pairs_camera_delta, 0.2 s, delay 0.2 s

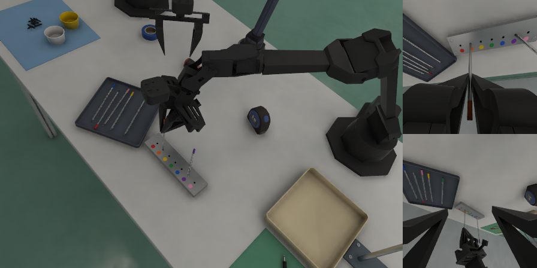R -63 -220 781, -8 90 42, 99 2 15, 66. L -92 -12 700, -52 64 56, 48 77 -43, 4. Camera 713, 14 -53 -84

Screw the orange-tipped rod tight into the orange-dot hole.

R: position x=+0 y=+0 z=+0 | L: position x=+0 y=-2 z=+1 rotation rx=-4.5 ry=+19.4 rz=+31.1 grip=-4
